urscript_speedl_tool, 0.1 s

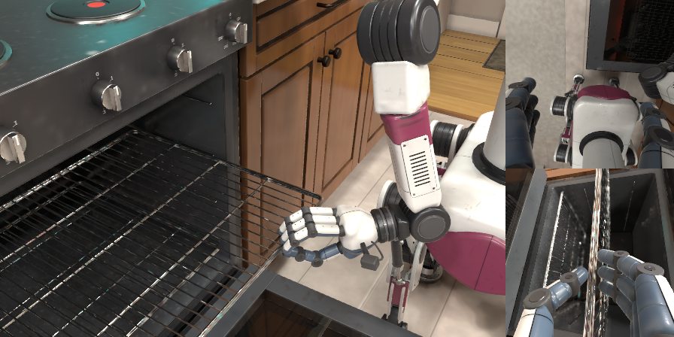R 65 611 673, -97 21 -10, -21 -98 -3, 12, tips 0 -11 144, 23 18 146, 0 18 146, -23 18 146. L 440 393 581, 0 100 0, -84 0 55, 126, tips 0 76 145, 23 -74 147, 0 -74 147, -23 -74 147. Camera 1168, 0 55 83, 100 0 0

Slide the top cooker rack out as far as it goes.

speedl(in_tool([0.050, 0.010, -0.138, -0.04, 0.12, -0.03]), a=5) # right
rq_move(155) # right
set_thumb([0.000, -0.087, 0.006]) # right
set_index([0.000, 0.067, 0.006]) # right
set_middle([0.000, 0.068, 0.006]) # right
set_ring([0.000, 0.068, 0.006]) # right
speedl(in_tool([0.000, 0.000, 0.000, 0.00, 0.00, 0.00]), a=5) # left
rq_move(0) # left
set_thumb([0.000, 0.000, 0.000]) # left
set_index([0.000, 0.000, 0.000]) # left
set_middle([0.000, 0.000, 0.000]) # left
set_ring([0.000, 0.000, 0.000]) # left
